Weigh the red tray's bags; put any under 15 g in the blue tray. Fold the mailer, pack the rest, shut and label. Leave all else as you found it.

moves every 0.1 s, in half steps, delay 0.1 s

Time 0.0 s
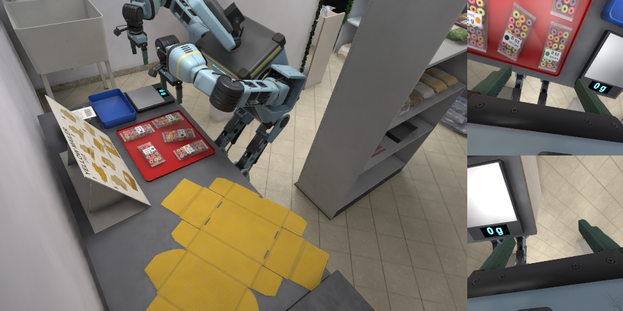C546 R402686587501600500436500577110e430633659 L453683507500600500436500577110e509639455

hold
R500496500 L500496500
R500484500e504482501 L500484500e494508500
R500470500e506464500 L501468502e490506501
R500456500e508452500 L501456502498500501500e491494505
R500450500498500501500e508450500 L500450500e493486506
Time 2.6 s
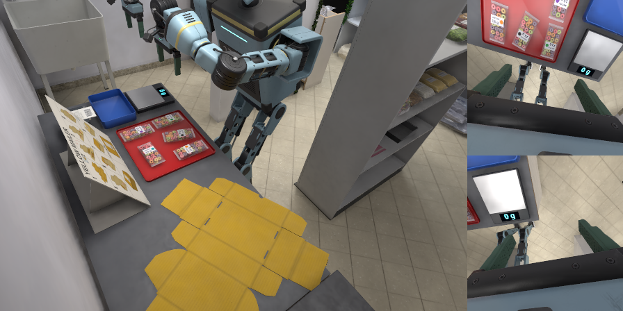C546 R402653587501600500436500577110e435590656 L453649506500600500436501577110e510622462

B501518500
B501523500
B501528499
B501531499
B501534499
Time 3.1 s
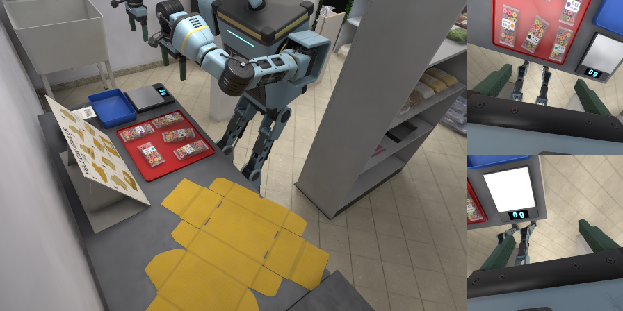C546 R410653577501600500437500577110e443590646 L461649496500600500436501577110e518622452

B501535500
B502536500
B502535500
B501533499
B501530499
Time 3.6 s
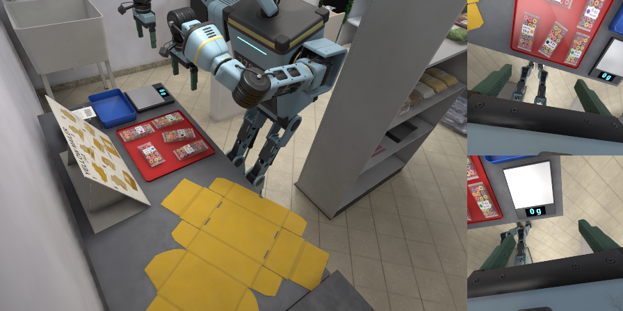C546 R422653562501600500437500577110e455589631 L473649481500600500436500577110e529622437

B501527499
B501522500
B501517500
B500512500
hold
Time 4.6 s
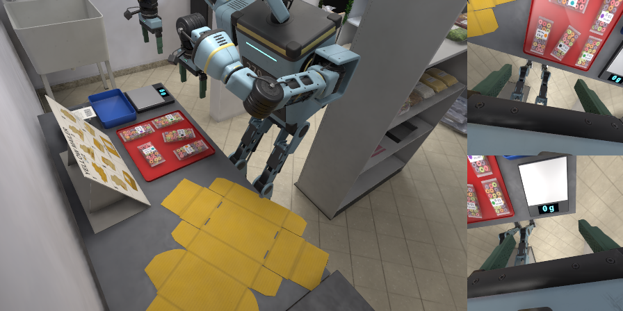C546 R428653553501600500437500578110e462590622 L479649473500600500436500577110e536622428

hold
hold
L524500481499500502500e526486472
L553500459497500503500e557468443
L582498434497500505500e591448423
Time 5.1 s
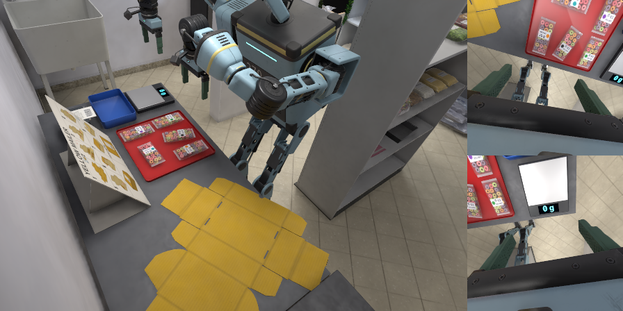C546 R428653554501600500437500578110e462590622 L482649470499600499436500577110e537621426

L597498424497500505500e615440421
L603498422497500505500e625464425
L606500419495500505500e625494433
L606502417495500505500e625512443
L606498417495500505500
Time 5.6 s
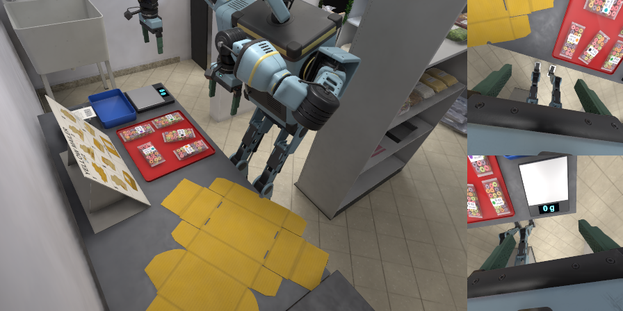C546 R429653553501600500437500578110e462589622 L512649448493600494437500577110e574612404

L606500419495500505500
L606500417495500505500
L604500418495500505500
L604500418495500505500
L603500420495500505500
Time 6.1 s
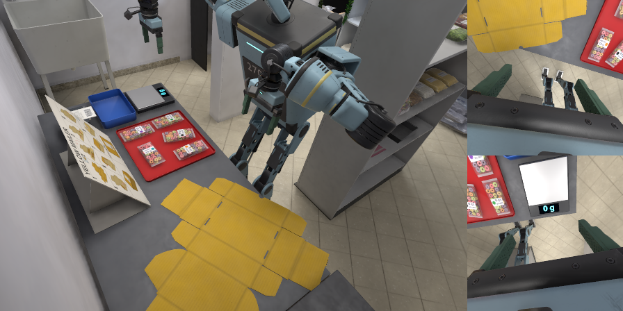C546 R429653553501600500437500577110e462589622 L540649426487599490437499577110e612620399

L597498424495500504500
L577498440495500504500
L553500459
L526500481498500501500
hold
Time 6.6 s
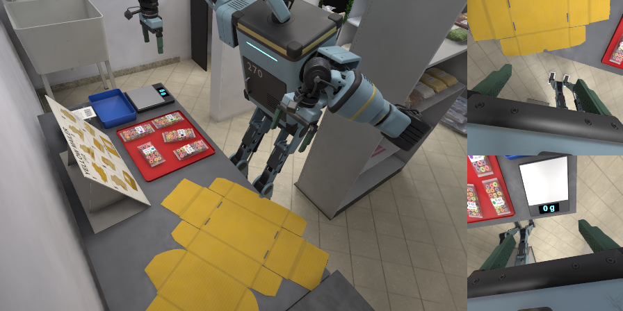C546 R429653553501600500437500578110e462589622 L558649413484598487437500577110e637625406

hold
hold
hold
hold
R501500502498500499500
R502498506497502497500
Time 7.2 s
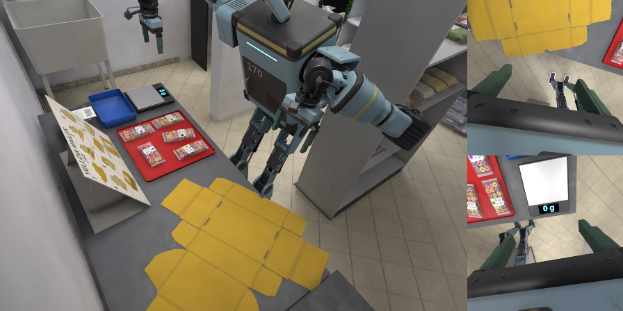C546 R429653553501600500437501577110e462590622 L558649413484598487437500577110e637625406

R505498509495502497500 L500500500
R507498511495502495500
R508498512492504492500e508516521
R508496514491504490500e511516524
R512496513489504491500e510526528
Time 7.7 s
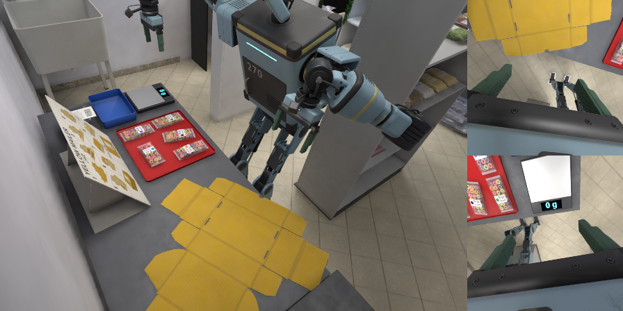C546 R430652556507600493439510579110e463594628 L558649413484598487437500577110e637625406

R516496512487502489500e508532531
R517498510484500488500e507538531
R519498507482500486500e506542529
R522500504481498484500e505546528
R525500499481496482500e502552524
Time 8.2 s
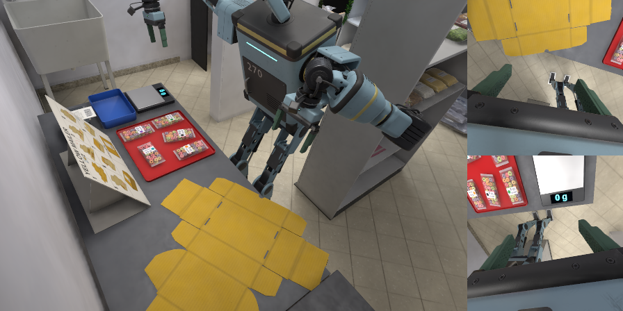C546 R435652559519596478442529576110e465605636 L558649413484598487437500577110e637625406

R528498495479494483500e499556521
R530496488476490482500e496558516
R533494483474486482500e492564510
R535496478474484480500e488566503
R538492471474482480500e481568493
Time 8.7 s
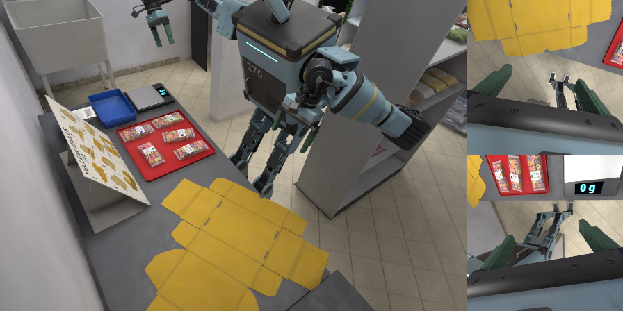C546 R444650555537584461442554561110e464621640 L558649413484598487437500577110e637625406

R537492467476480482500e477572484 Le500500500
R535494459478480481500e470572473
R530502450482482480500e465572462
R525508439488486480500e459570447
R520520428497492480500e454566432
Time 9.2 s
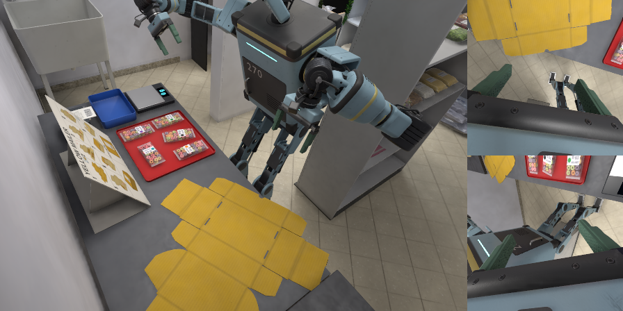C546 R452650543558568455445573540110e455640631 L558649413484598487437500577110e636625406

R516532415507498479500e453558420
R516542406518504483500e455546411
R518550400525508487500e457538404
R523552394529510492500e462528398
R527552395532510497500e467518395
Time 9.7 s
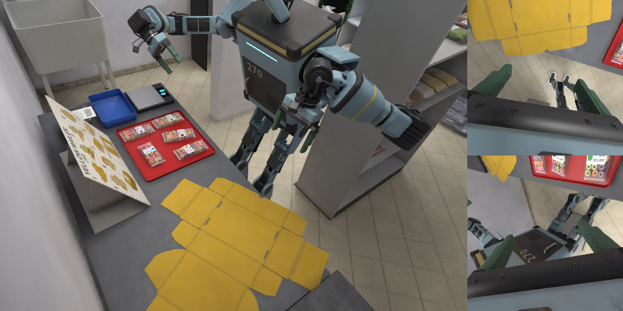C546 R458661518566566465457572555110e444652606 L558649413484598487437500577110e636625406

R532550398534512501500e473506393
R537552401535512507500e477498394
R539548408533512514500e484488397
R539544415532512518500e489482399
R539540423529512521500e495474404
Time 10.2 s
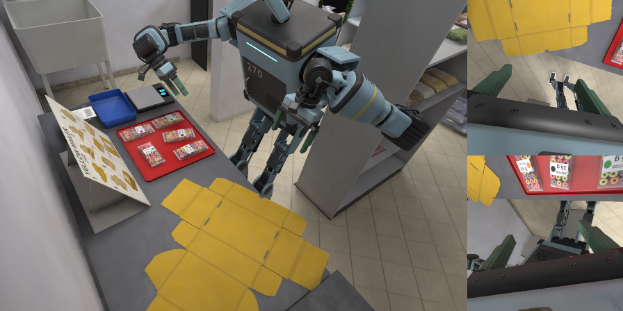C546 R468674492557580482458547578110e439651577 L558649413484598487437500577110e636625406

R535540430525512524500e500472409
R531534438522512527500e505466414
R526532445519512530500e511466420
R522528451514512529500e513464428
R518526458512512530500e515464434
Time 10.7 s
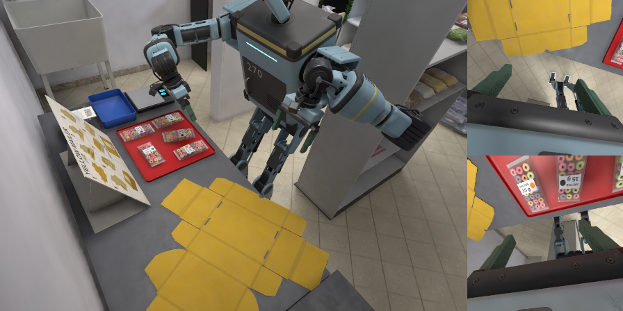C546 R476683476533594495459520589110e441642554 L558649413484598487437500577110e637625406

R513522463510510528500e517468441
R509516466507510527500e517468448
R505514472504508524500e517470456
R502514477504508522500e515476463
R499506482501506520500e514476469
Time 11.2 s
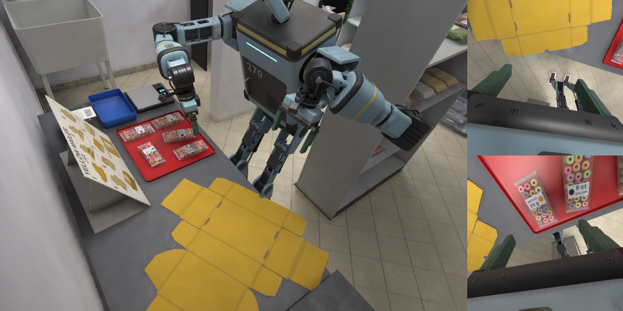C546 R478688468510600499465504593110e445634540 L558649413484598487437500577110e636625406

R501508487502504516500e512484476
R501502487501504510500e510486483
R500504492500502506500
hold
R500500500501500502500
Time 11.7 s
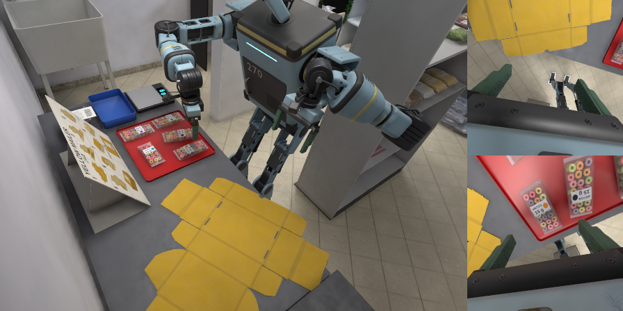C546 R478689465500600500467500594110e448631536 L558649413484598487437500577110e636625406

hold
hold
hold
R500524500500484500480
R500548500500468500465
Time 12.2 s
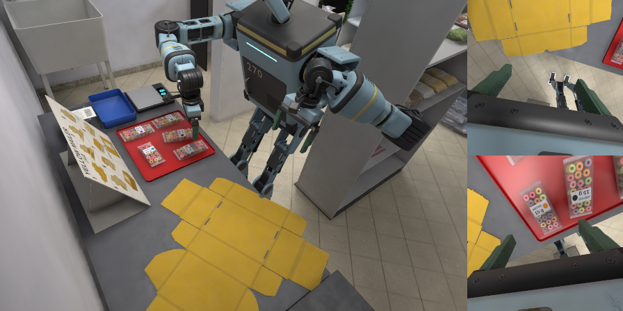C546 R478691465500600500463500593107e448632536 L558649413484598487437500577110e637625406

R500556500500466500500
R500546500498472501500
R500526500498484501500
R500508500500494500500
hold
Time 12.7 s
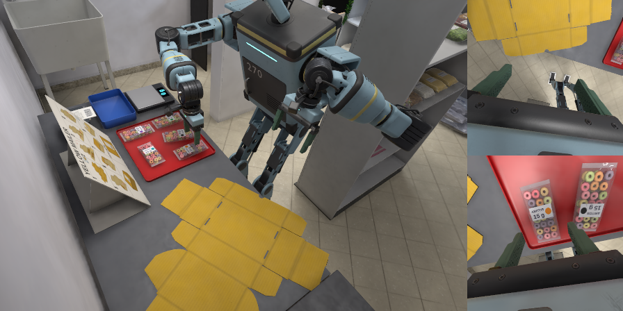C546 R478701465500600500445500583075e448637536 L558649413484598487437500577110e636625406

R500500500
R500506500
R499532498
R498560494e507526494
R499568496
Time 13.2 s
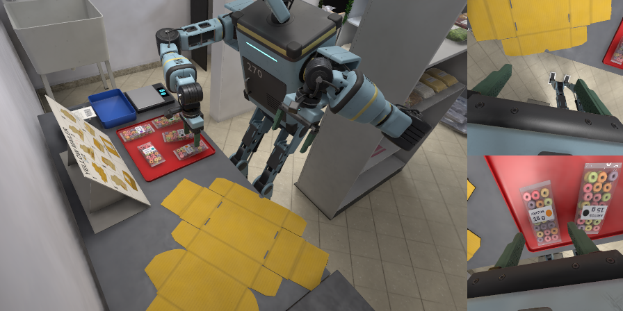C546 R478707465500600500445500583075e449640535 L558649413484598487437500577110e636625406

R499556496
R502534499
R500512500
hold
hold
hold
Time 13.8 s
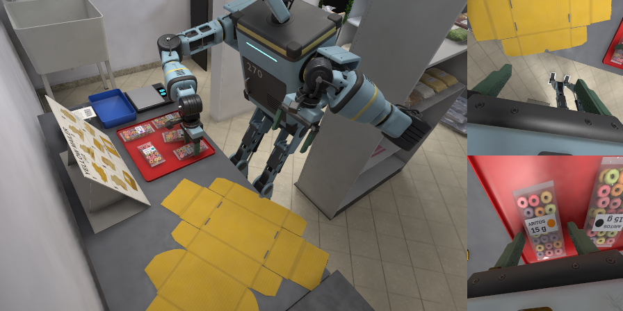C546 R478715464500600500445500583075e450645535 L558649413484598487437500577110e636625406

R500504500
R500508500
R500510500
R500510500
R500510500
R500510500
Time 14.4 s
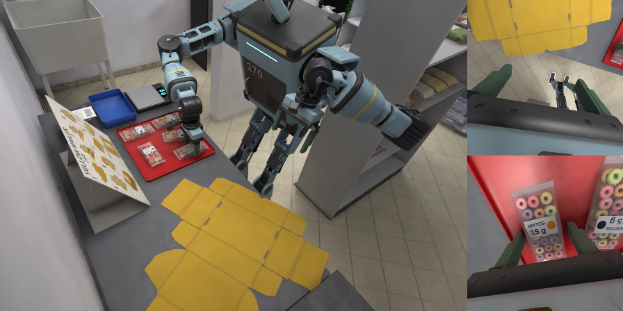C546 R478717464500600500445500583075e450646535 L558649413484598487437500577110e636625406

R500512500
R500512500
R500500500
hold
hold
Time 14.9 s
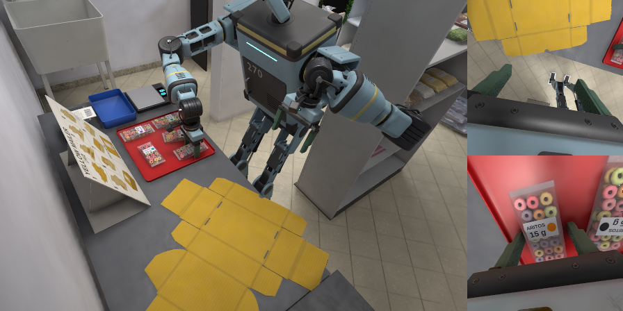C546 R478719464500600500445500583075e451647534 L558649413484598487437500577110e636625406

hold
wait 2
R500496500
R500494500500500500461
hold
hold
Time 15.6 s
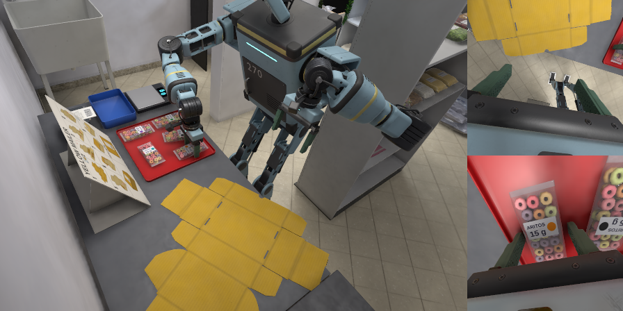C546 R478718464500600500445500583067e450646535 L558649413484598487437500577110e636625406

hold
R500494500
R500470500
R499442502
R488422516500506500500
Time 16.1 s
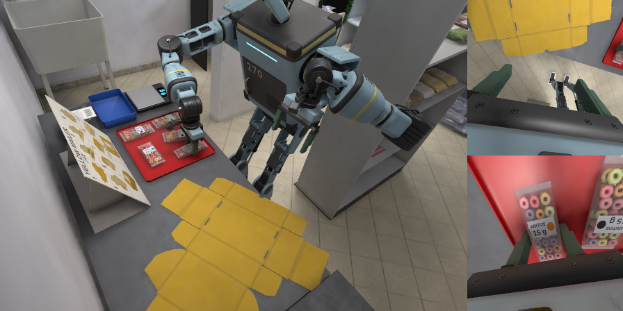C546 R478714464500600500445500583046e449643535 L558649413484598487437500577110e636625406

R472418535500512500500
R449446564499522498500e461464571
R431480589499530498500
R422498602502536499500
R422500600502536499500
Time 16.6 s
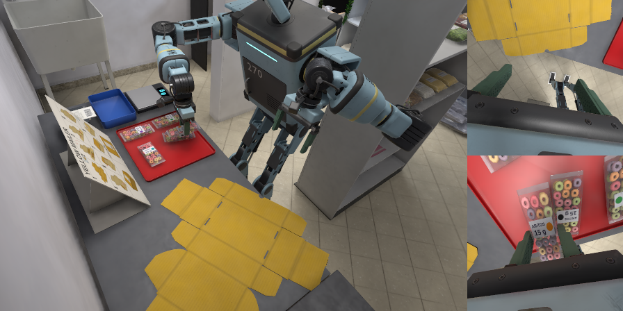C546 R466700480500600499461501592042e439636556 L558649413484598487437500577110e637625406

R424500600500534500500e479492613
R422500602500534500500e487490613
R424500600502536499500e497492609
R422502602502536499500e504496607
R422502602502534499500e511496603
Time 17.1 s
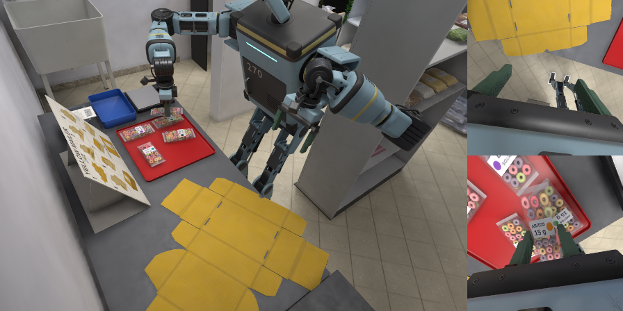C546 R445700506501600499494501600042e437635586 L558649413484598487437500577110e637625406

R422502602502536499500e516496597
R422498600501536502500e522494589
R424500602501534502500e525496582
R424500600500534500500e526496574
R427508597502534499500e525500562
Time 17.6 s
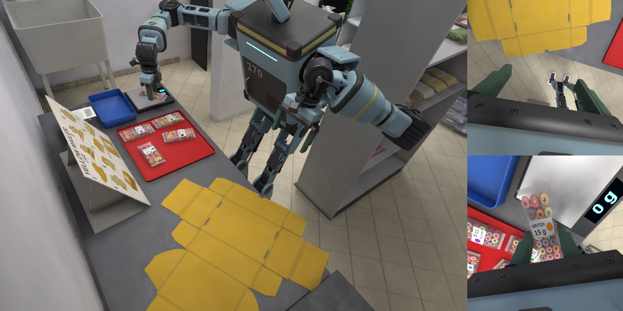C546 R424700533500600500526500597042e442634610 L558649413484598487437500577110e636625406

R443524572500526500500
R465552547500516500500
R485558521
R495548505501502502500
R500528500
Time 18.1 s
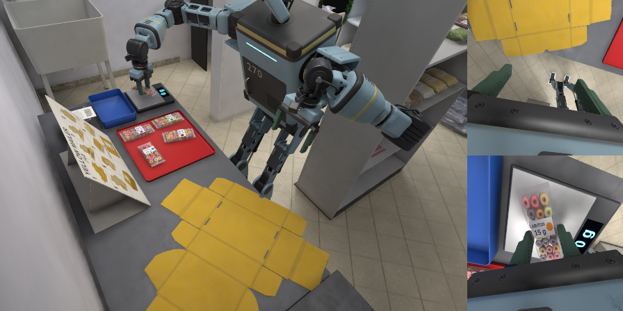C546 R413710547501600499542500591042e445637615 L558649413484598487437500577110e636625406

R500510500500500500533
hold
hold
hold
hold
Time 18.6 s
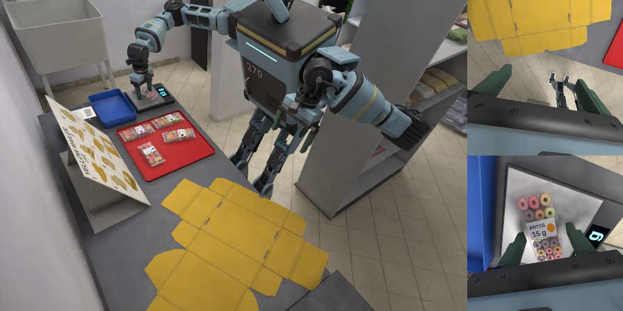C546 R413712547500600500542500591075e445637615 L558649413484598487437500577110e636625406

hold
hold
hold
R500500500500500500461
hold
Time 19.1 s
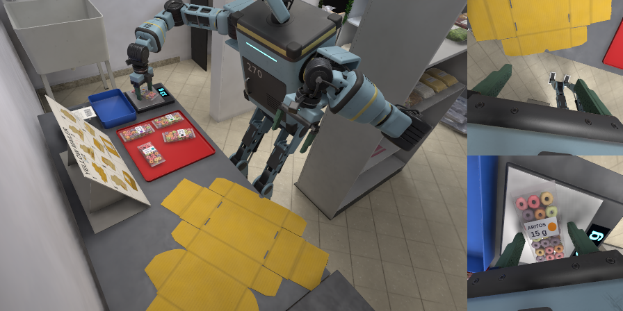C546 R413712547500600500542500591075e445637615 L558649413484598487437500577110e636625406

hold
hold
hold
hold
R500482500
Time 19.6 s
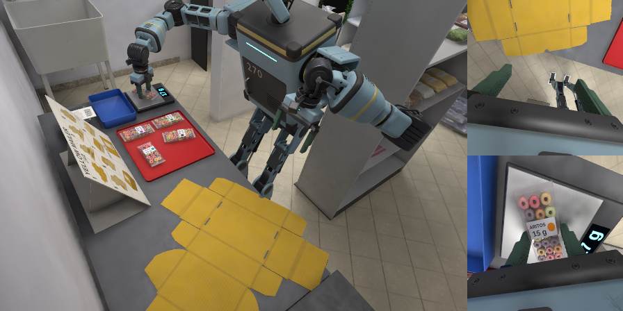C546 R413712547500600500542500591048e445637615 L558649413484598487437500577110e636625406

R499452498
R482438480500510500500
R453448451500526500500
R429470422500540500500e463492409
R413486408500546500500e462496382
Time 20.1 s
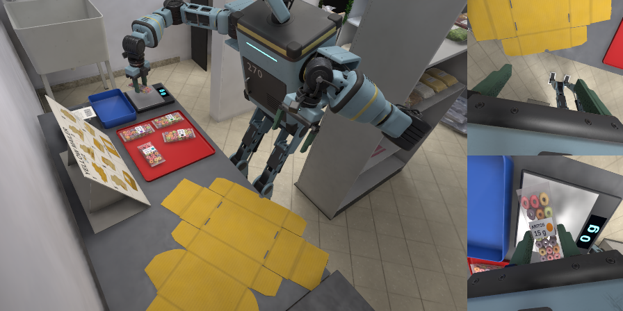C546 R407701540500600499553500585042e441635605 L558649413484598487437500577110e636625406

R416502411500546500500e470506375
R424516419501542502500e481514379
R441536435501534502500e492522394
R465564464501520502500e499532430
R484578486
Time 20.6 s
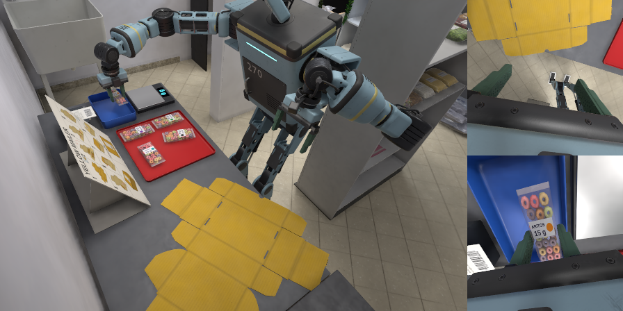C546 R388705519501600500580499560042e437639576 L558649413484598487437500577110e636625406

R496570499
R501550502
R500524500
R500506500500500500533
hold
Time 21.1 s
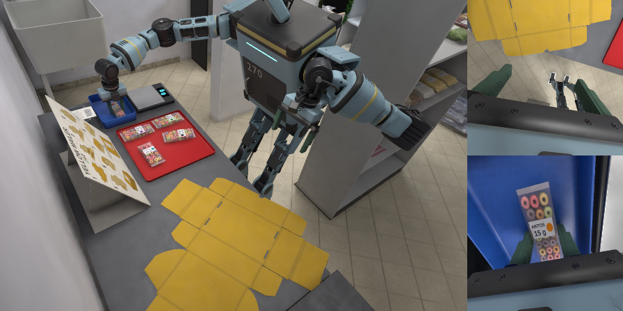C546 R386718518500600500581500559042e437644573 L558649413484598487437500577110e637625406

hold
hold
hold
hold
R500492500
R498468501
